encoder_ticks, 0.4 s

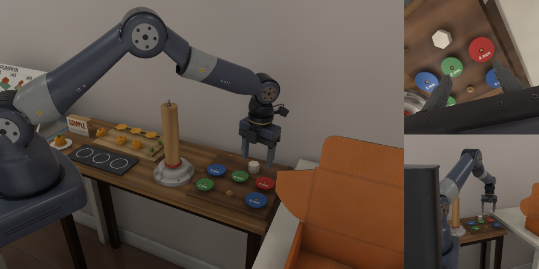R joints 29 66 48 0 67 -35, 599 -296 109, -1 0 -100, 11 -99 -1, 72. Torso joints 545. Camera -52 -792 648, 58 65 -49, 74 -67 -2
2376,2799,2591,2048,2807,1645,72,545

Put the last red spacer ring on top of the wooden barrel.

2392,2890,2488,2050,2815,1620,72,545
